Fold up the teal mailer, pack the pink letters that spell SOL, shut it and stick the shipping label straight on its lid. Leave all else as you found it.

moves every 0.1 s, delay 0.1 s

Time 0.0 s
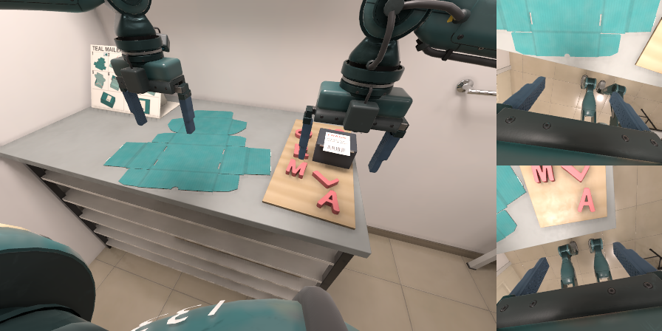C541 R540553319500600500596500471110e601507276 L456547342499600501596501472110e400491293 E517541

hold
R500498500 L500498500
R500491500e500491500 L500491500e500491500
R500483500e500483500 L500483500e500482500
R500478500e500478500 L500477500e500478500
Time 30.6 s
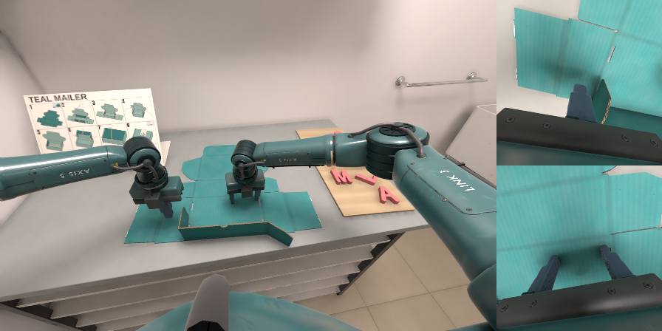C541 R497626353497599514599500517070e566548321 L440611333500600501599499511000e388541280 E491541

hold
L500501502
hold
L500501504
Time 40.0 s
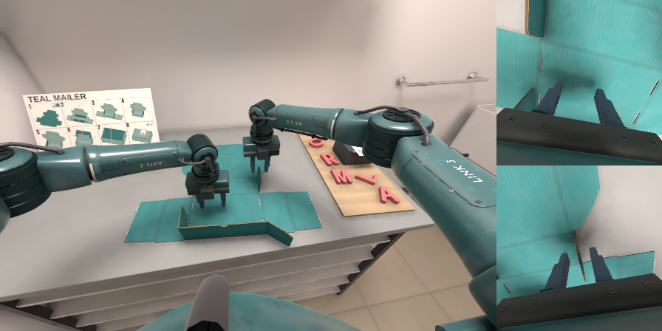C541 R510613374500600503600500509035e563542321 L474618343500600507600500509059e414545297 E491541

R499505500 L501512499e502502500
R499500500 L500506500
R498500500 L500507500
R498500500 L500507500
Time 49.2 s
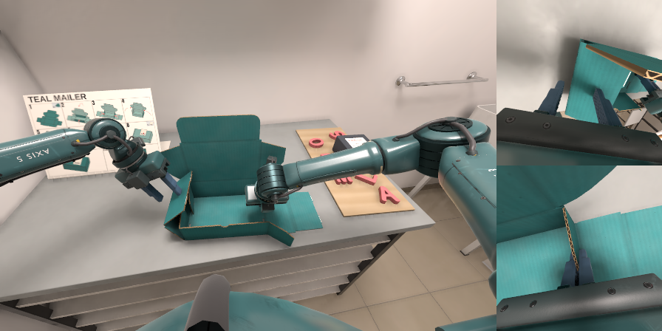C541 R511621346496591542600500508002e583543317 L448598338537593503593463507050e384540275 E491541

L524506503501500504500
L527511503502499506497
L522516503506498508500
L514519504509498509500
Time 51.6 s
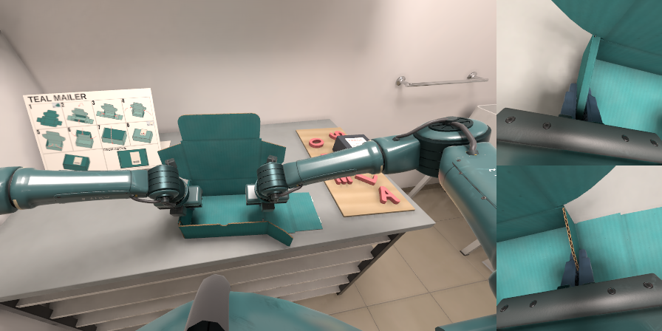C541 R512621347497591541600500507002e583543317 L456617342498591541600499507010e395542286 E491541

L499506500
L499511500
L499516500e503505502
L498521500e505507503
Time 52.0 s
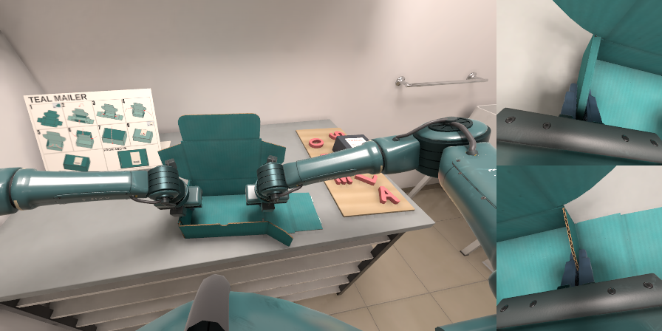C541 R512621347497591541600500507002e583543317 L456618343498591542600499507009e395542287 E491541

L497523500
L497524499499499501500
L497524499
hold
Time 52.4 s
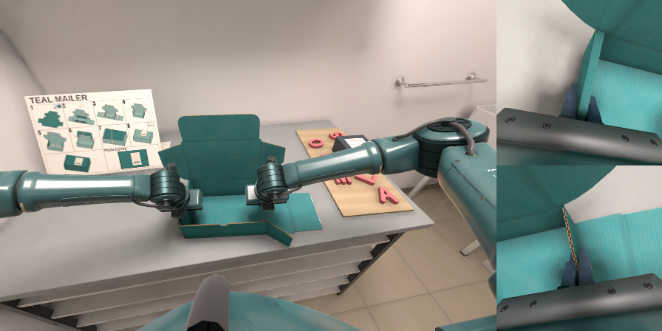C541 R512621347497591541600500507002e583544318 L455621344498591542600499507010e395543287 E491541

hold
hold
hold
hold
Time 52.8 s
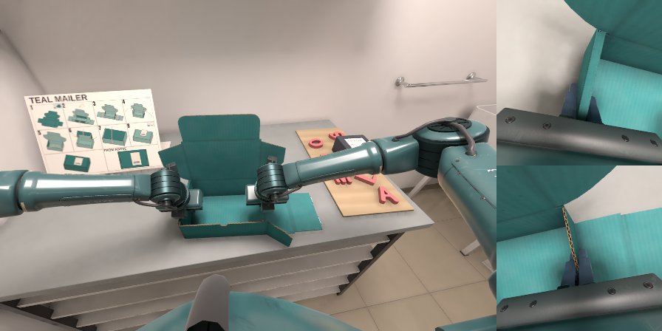C541 R512621347497591541600500507002e583544317 L455621343498591541600499507009e395543288 E491541

hold
L497523499
L497524499500500501505
hold
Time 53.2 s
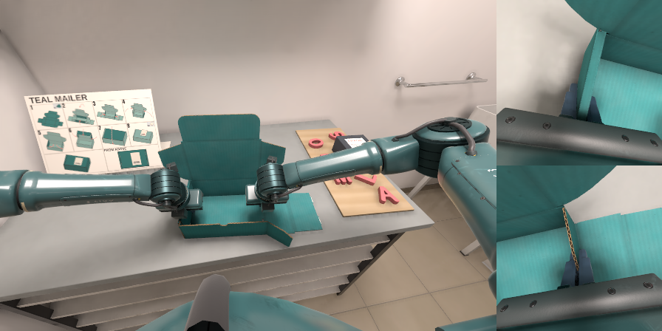C541 R512621347497591541600500507002e583543317 L455621343498591541600499507012e396544288 E491541

L497524500500499501496
hold
hold
hold
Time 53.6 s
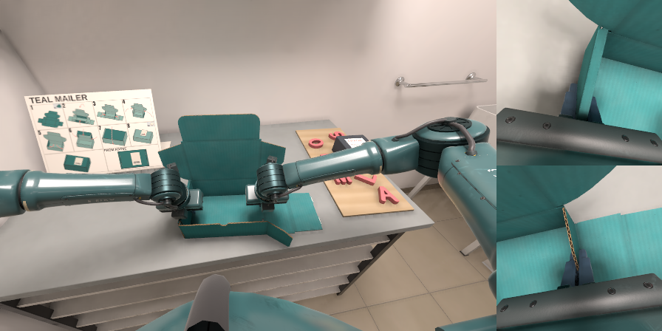C541 R512621347497591541600500507002e583543318 L455621343498592539600499508009e396544288 E491541

hold
hold
hold
L497522501503500501500
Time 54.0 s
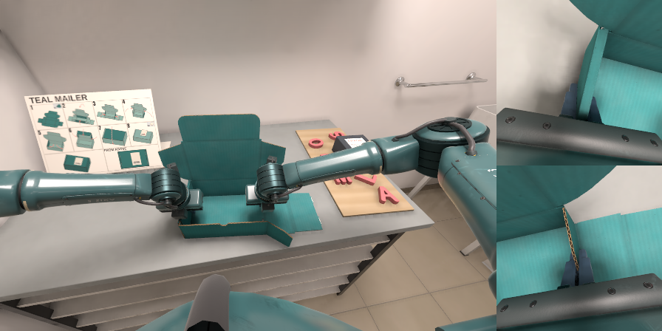C541 R512621347497591541600500507002e583544318 L455621343498592539600499508009e396544288 E491541

hold
hold
L498516501
L499510500
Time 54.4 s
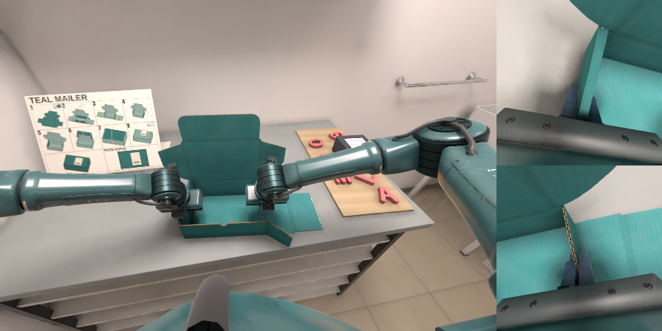C541 R512621347497591541600500507002e583543317 L455621343498592539600499508009e396544288 E491541

L500504500
L500500500
L501499500
hold
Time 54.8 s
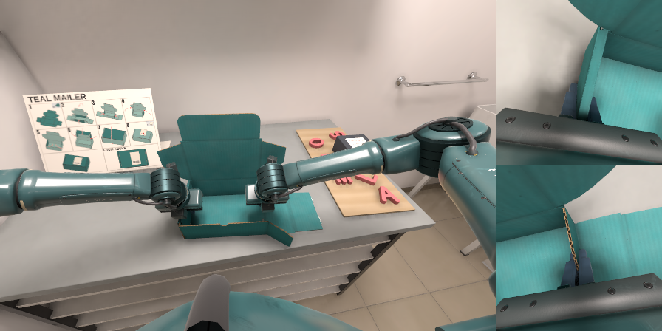C541 R512621346497591542600500507002e583543317 L456621342498592539600499508009e396543287 E491541

hold
hold
L500505501
L499509501
L498513501
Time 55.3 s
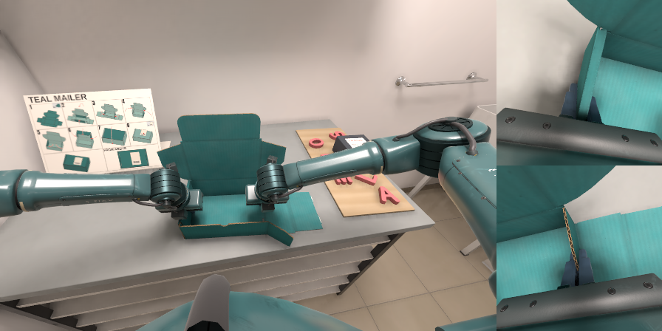C541 R512621347497591542600500507002e583543317 L456621342498592539600499508009e396543287 E491541

L497517501
L496521500
L495524500
L495525499
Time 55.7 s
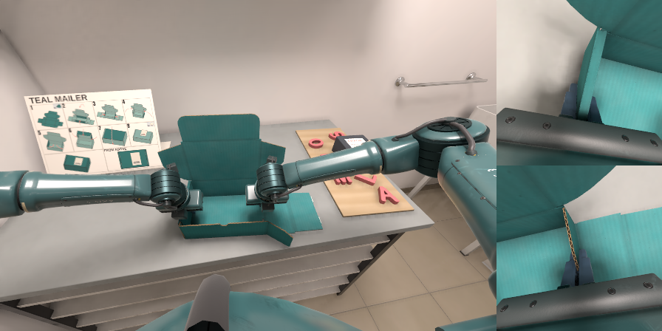C541 R512621347497591541600500507002e583543317 L455621343498592540600499507009e395544288 E491541

hold
L495524499
hold
hold
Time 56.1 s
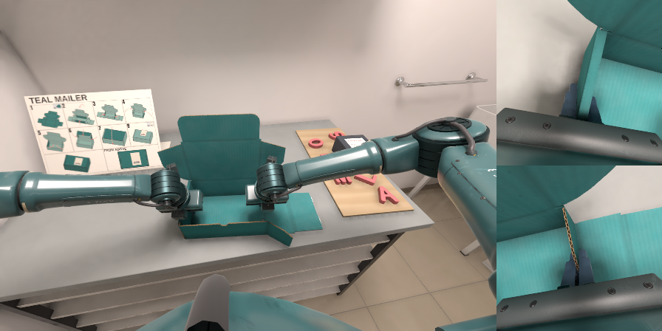C541 R512621347497591541600500507002e583543317 L455621343498592540600499508009e395544288 E491541

hold
hold
L495524499
L495525500502500501504
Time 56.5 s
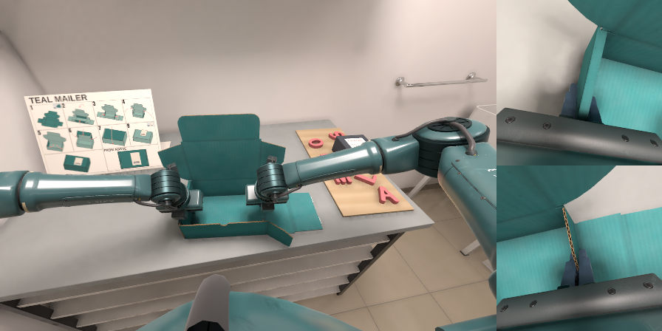C541 R512621347497591541600500507002e583543317 L455621343498592540600499507009e395544288 E491541

hold
L494525500502500501496
hold
L494524500
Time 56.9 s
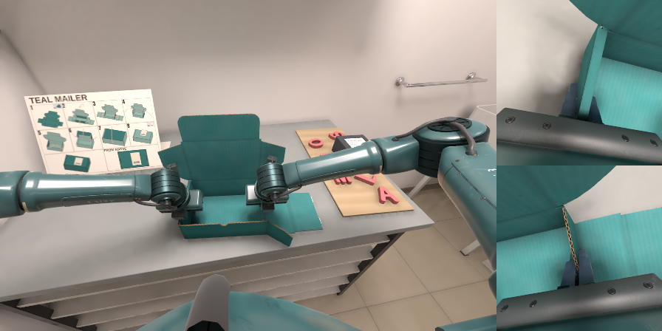C541 R512621347497591541600500507002e583543318 L455622343499592539600499507010e395544288 E491541

hold
L495524500503499501497
L495524500503499501506
hold
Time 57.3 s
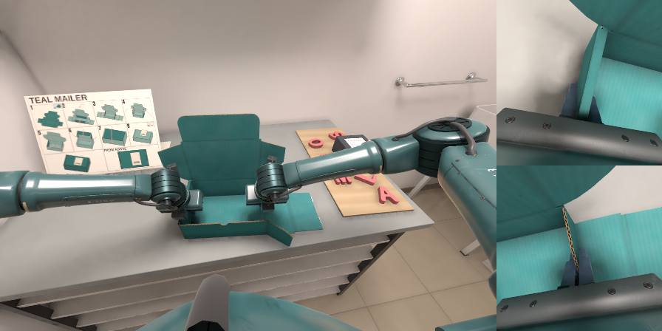C541 R512621347497591541600500507002e583543318 L455622343498592539600499507009e396544288 E491541

hold
hold
hold
R499501501500499500515
R500500499499500500500 L495523500
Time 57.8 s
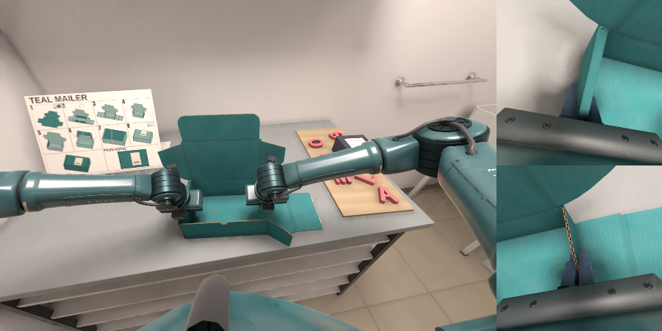C541 R512621347497591541600500507002e583543318 L455622343498592539600499507009e396544288 E491541

R501495489495500500500
R504491478490500500485 L495522500
R517494477486500499500
R531499483484501499500 L495521500
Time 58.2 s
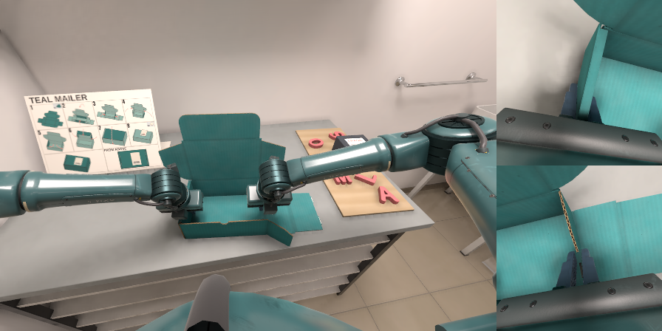C541 R514618340497595532600501508006e585542317 L456622343498592539600499507009e396544288 E491541

R541502487482501499500 L495521500503500501500
R544504488482500499500 L495520500
R538506480486500499500e527497482
R528508470490500499500e522497484 L496519501
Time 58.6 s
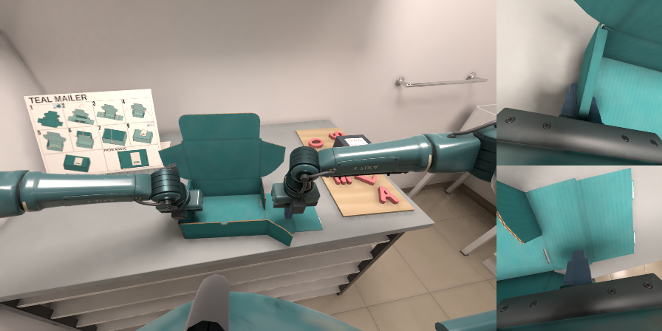C541 R532619333499600507600501507000e599540310 L455622342498592538600499507009e396544287 E491541

R516508461494500499500
R506508456 L496518501
R495508457
R483507466 L496517501
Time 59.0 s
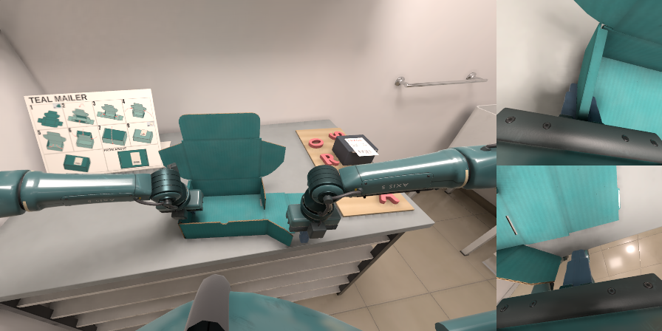C541 R537622312499600501600501507000e607541303 L455622342498592538600499507009e396544288 E491541

R472505485
R467504505 L496516501
R478502521
R492502530 L497515501503499500500
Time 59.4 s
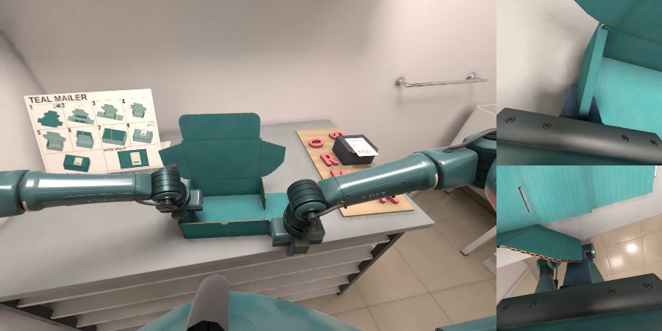C541 R526623310500600500600500507000e599543309 L456622342498592538600499507009e396544287 E491541

R500501534
R502500534 L497514501
R498500534
R492501533e486498508
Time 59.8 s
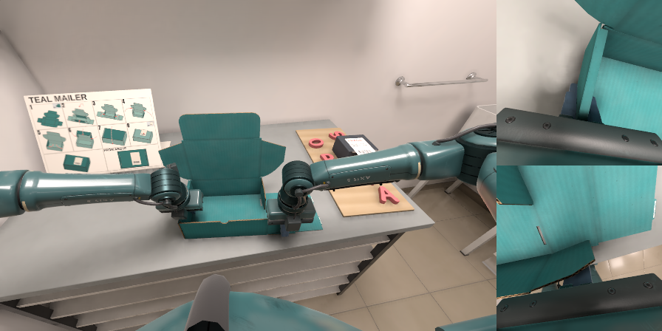C541 R525623326500600500600500507000e595543312 L456622342499593538600498507009e396544287 E491541

R484501528e479499511 L498513501502500501500
R477500523e475500512
R471500516500500502500 L498512501
R468501508500500505500
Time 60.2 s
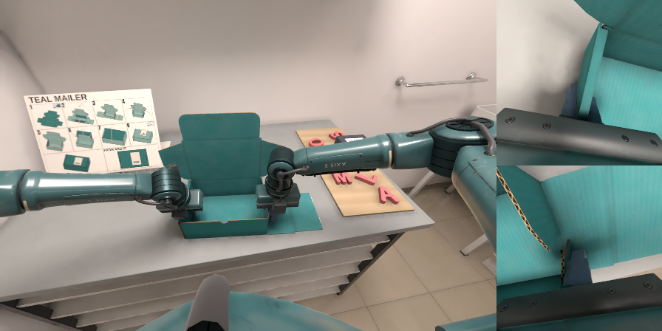C541 R516623335499600500600501507000e585543316 L456622342498593538600499508009e396544287 E491541

R468502498500500510500 L498511501
R470501490499500514500
R475501481499500514500 L499510501
R480501477499500513500
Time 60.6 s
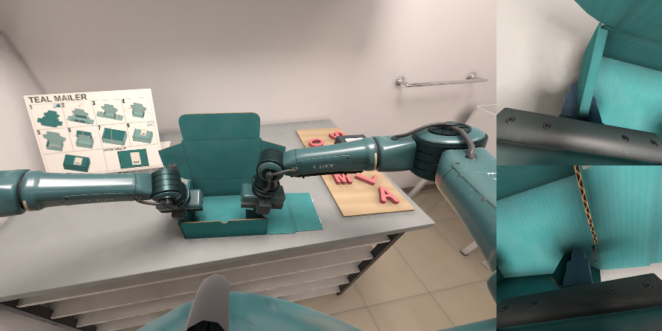C541 R504623332483599499598517506000e583545317 L456622342498593538600499508009e396544287 E491541

R489501485 L499509501
R497501496500500502500
R499501500500500501500 L499508501
R502501502499500499500
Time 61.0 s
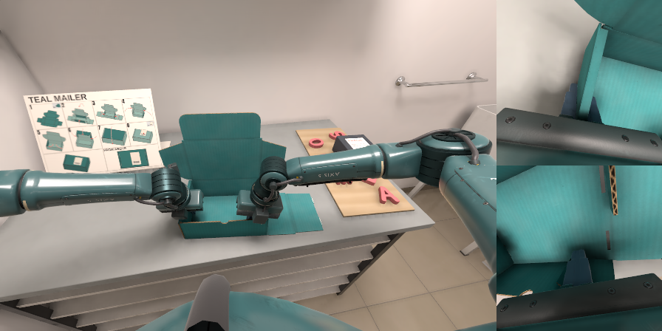C541 R500623327474597499596526506000e586548315 L456621342498593537600499507009e396544287 E491541

R510497513500500493500 L499507501502499499500
R520492524501500488500
R527489522501500486500 L499506501
R532487515501500486500
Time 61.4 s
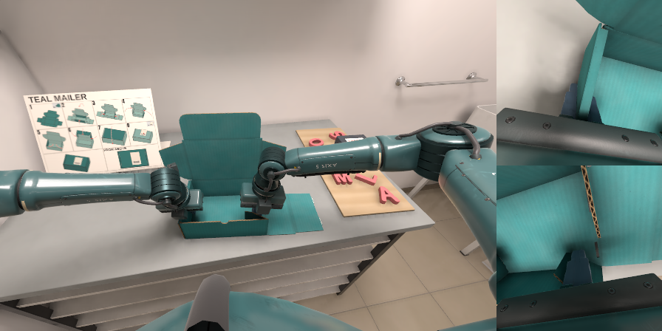C541 R507621333486599499599514506000e585545316 L456621342499593537600498507009e396544287 E491541

R536487511500500490500
R539489512500500494500 L500505501
R540492517
R537495519e520492490 L500504501
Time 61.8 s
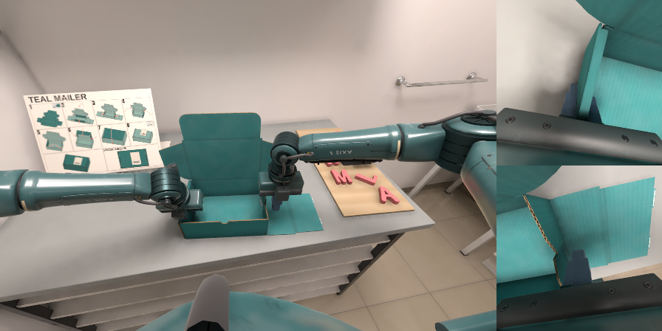C541 R523615339499600500600501507000e590539314 L456621342499593537600498507009e396544287 E491541

R522498513500500499500e511494494
R507499505
hold
hold
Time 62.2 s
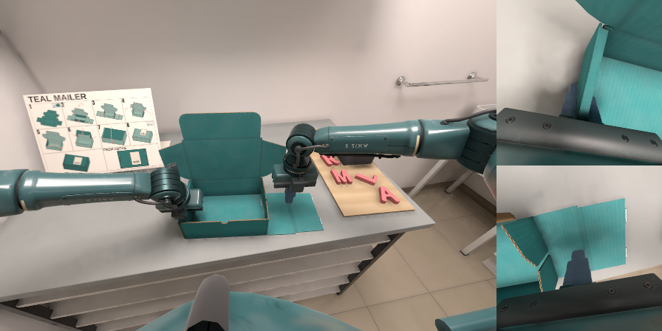C541 R531614343500600500600500507000e596537311 L456621342499593537600498507009e396543287 E491541

R521505501
R543508503
R551508504500501501500
R549509504
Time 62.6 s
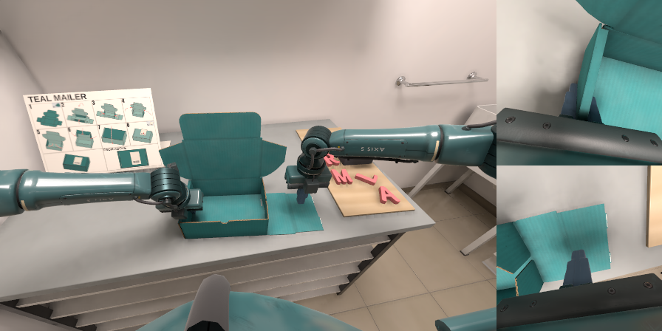C541 R543616344500600500600500506000e602538307 L456621342499593537600498507009e396543287 E491541

R541513503
R532517503
R515521502
R500522501
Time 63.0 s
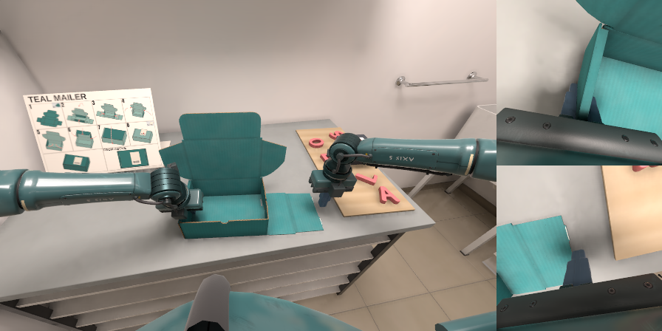C541 R560623346499600500600501506000e612540298 L456621342499593537600498507009e396543287 E491541

R489515500
R485505500e490498510
R488495500e494495506
R489488499500500501500
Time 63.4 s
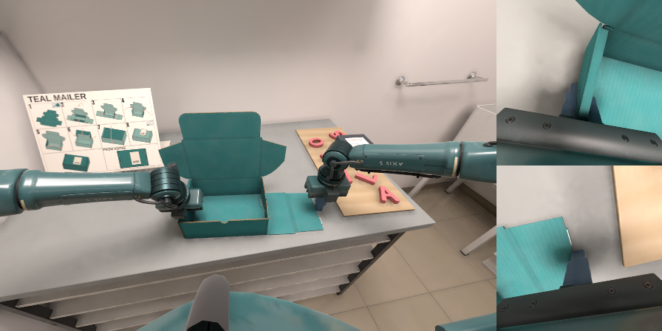C541 R557626346501600500600499505000e609541301 L455621342498593537600499507009e395543287 E491541

R489483499
R487482499
R484479499
R479476498
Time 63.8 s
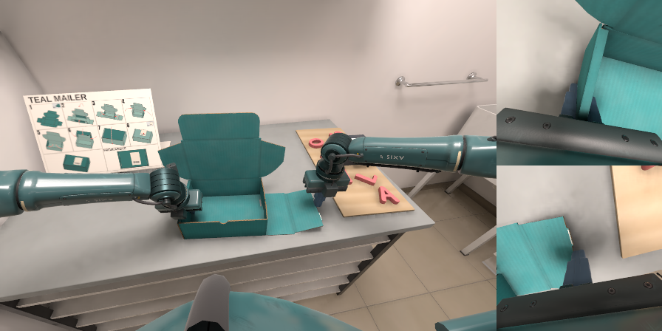C541 R555619346502600500600498505000e609539301 L455621342498593537600499507009e395543287 E491541

R473478498
R469482498
R467488497
R469494498
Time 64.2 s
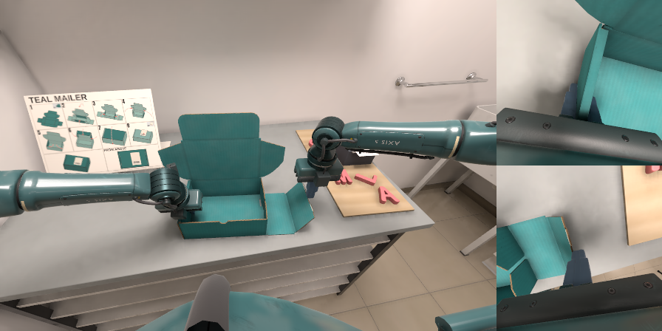C541 R545609345501600501600499505000e606536304 L455622342498593537600499507009e396544287 E491541

R480499498
hold
hold
hold
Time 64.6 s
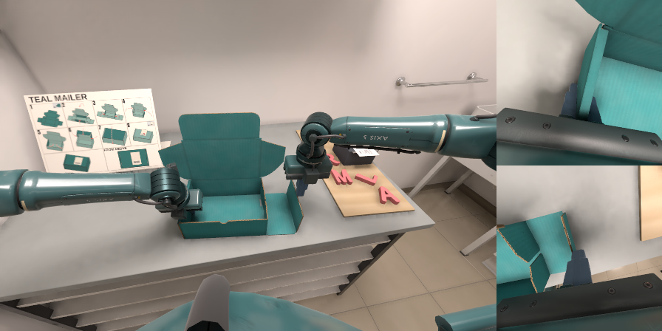C541 R539607345500600501600500505000e602535307 L455621342498593537600499507009e396543287 E491541

R517506499499500501500
R534509498499499503500
R538517498499499507500
R531523500499500510500
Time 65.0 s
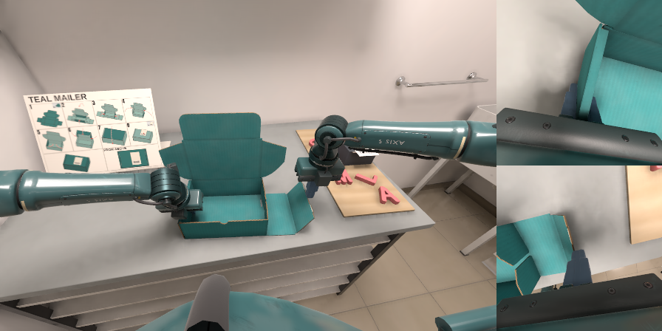C541 R548609344496600500600504506000e607536303 L456621342499593538600498507009e396543287 E491541

R520525502499500514500
R509524501499500517500e514510483
R496521501499500518500e507508491
R484515500499500517500e502511496
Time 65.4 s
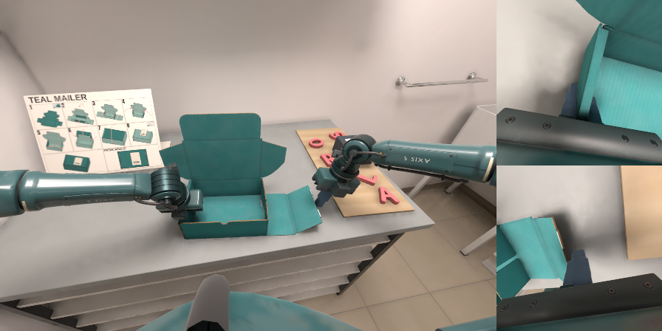C541 R555620344474597498596526505000e617541294 L456622342499593537600498507009e396544287 E491541

R476504500500500513500e499510500
R473493499500500508510e496501505
R470485497e494497508
R471481497499500501500e493495509
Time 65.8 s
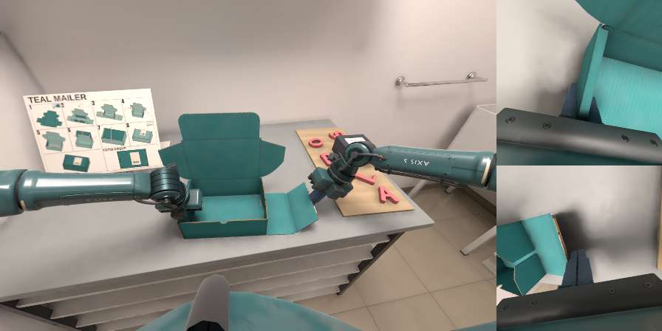C541 R546619345458591498590542505005e617543293 L455621342498593537600499507009e395543287 E491541

R476479497
R474472497500499501522
R476475498500499499500
R475478499500500498532
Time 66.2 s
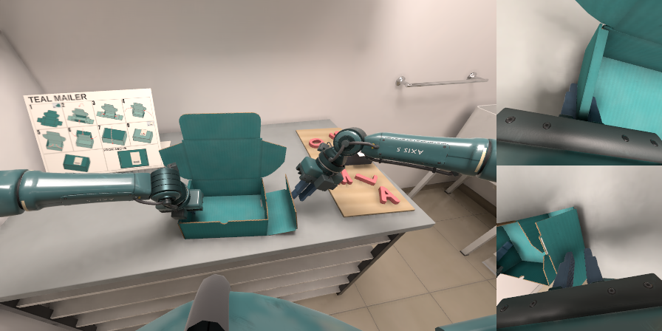C541 R536608343458591498591542505023e614541296 L456621342499593537600498507009e396543287 E491541

R471483499500500498500
R468489498500500497500
R467496498500500495500
R467500499500500494500e471494523
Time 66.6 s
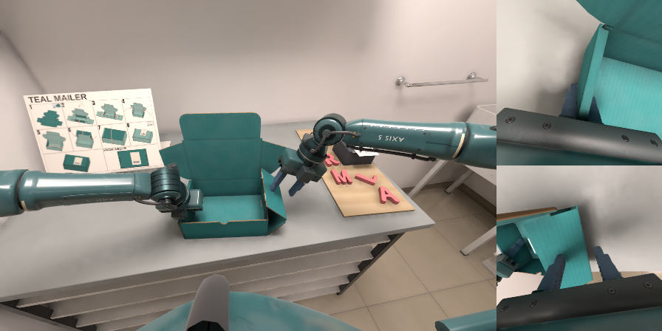C541 R522602343462593498592538505050e607538303 L456621342499593537600499507009e396543287 E491541

R468506500502500495500e471494520
R471511500504501495500
R479516501507502493500
R487519502510502492497
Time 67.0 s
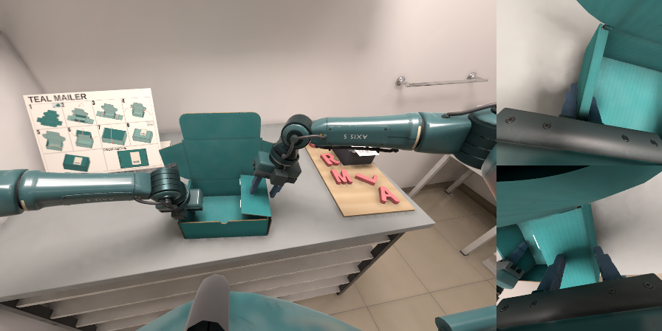C541 R509605342470595503595530505050e595535312 L456621342499593537600499507009e396543287 E491541

R494520503511502490500
R497520503512503489476
R499519504511502491500
R499518504509500494500
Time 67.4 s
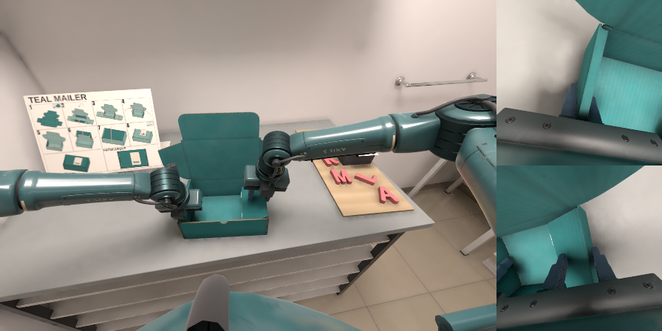C541 R508612344489597523599510505032e584534317 L455621342498593537600499508009e395543287 E491541

R500518503509500495500
R501518504509500495490
R505518504509500497490
R507519505508500500490
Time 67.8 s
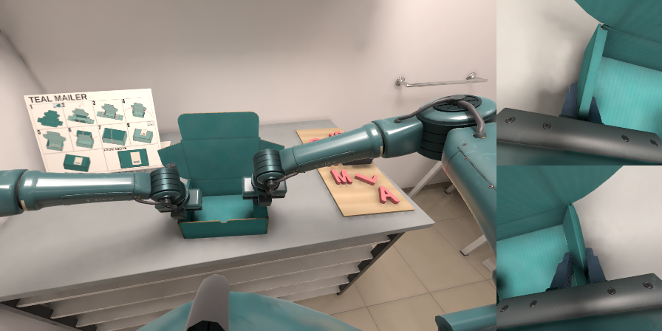C541 R510616345498594535600500506022e580535319 L455621342498593537600499508009e396543287 E491541

R506517504504500500487
hold
hold
R501510502
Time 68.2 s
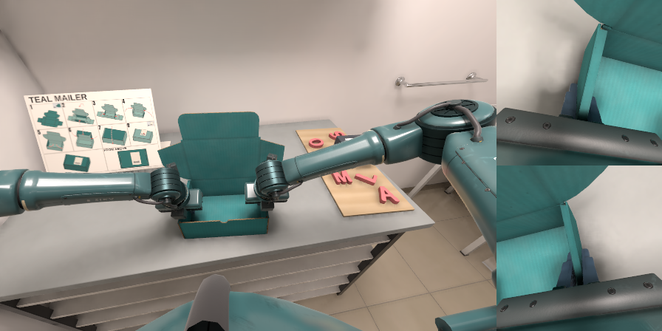C541 R511619346497591541600500507010e581537318 L455621342498593537600499508009e396543287 E491541

R501513502499501500497
R501517502
R502522501499501500503
R502525501499501499497
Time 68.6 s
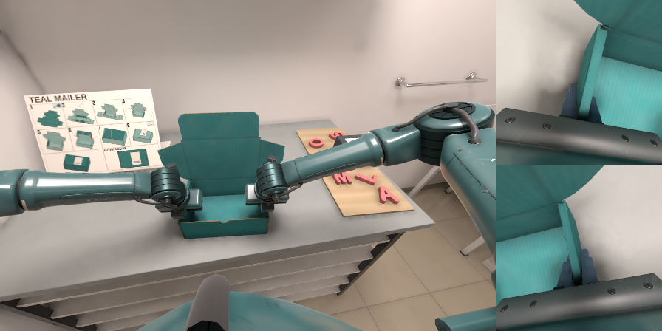C541 R511622346497591542600501506011e581539318 L456621342498593538600499508009e396543288 E491541

R503524501499501499496
R503526501
R503527501499500499500
hold
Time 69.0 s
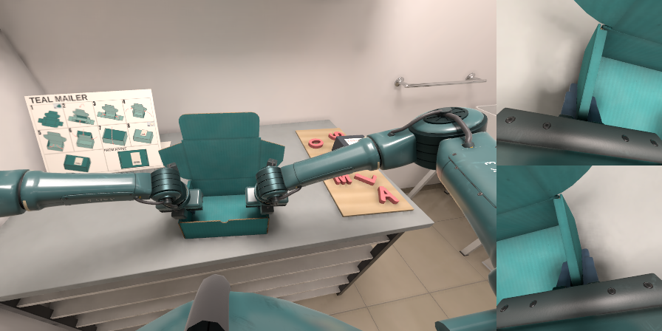C541 R511623347497591541600501506010e581540319 L455621343498593538600499508009e396544288 E491541

hold
hold
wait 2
R503526501500500499504
hold
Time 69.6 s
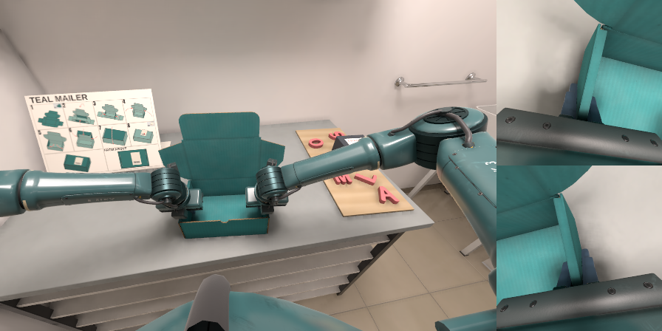C541 R512623347497591541600501506010e581540319 L456621343498593538600499508009e396544288 E491541

R503525502500501499495
hold
hold
R503523503503501499497
